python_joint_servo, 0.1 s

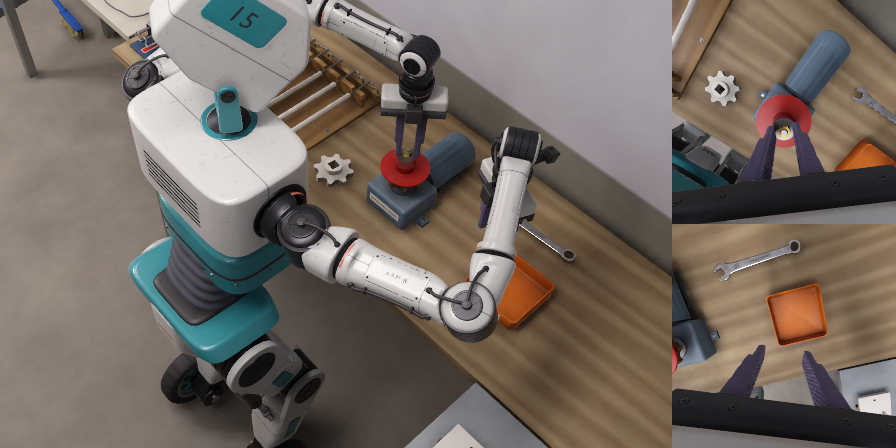R joints 103 76 -81 107 -80 110 -126, 388 -400 193, 0 0 -100, -35 -94 0, 61. L joints 119 -13 -104 65 124 -85 118, 422 -127 186, 0 0 -100, 71 -70 0, 27. Torso joints 358. Base. Camera -497 -899 1495, 41 44 -80, 75 -66 2
right.servo_j([1.806, 1.324, -1.420, 1.866, -1.397, 1.914, -2.203])
right.gripper.move(0.061)
left.servo_j([2.071, -0.222, -1.822, 1.130, 2.164, -1.479, 2.055])
left.gripper.move(0.027)
torso.move(0.358)
base.move(0.000, 0.000, 0.000)

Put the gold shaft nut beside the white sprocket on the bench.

right.servo_j([1.808, 1.325, -1.419, 1.866, -1.396, 1.916, -2.203])
left.servo_j([2.032, -0.211, -1.764, 1.132, 2.099, -1.513, 1.581])
